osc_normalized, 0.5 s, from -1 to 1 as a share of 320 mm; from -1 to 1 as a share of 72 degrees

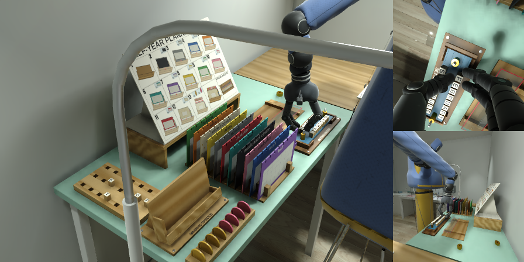R 484 -387 55, -12 -8 -99, 90 40 -15, 14, tips 0 -19 176, 15 16 177, -15 18 178. Base. Camera -74 765 856, 56 -61 -56, -74 -67 0

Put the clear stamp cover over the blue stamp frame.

[0.061, -0.031, 0.078, 0.014, -0.019, -0.050, 0.63, 0.000, -0.021, 0.000, 0.000, 0.021, 0.000, 0.000, 0.021, 0.000, 0.000, 0.000, 0.000]
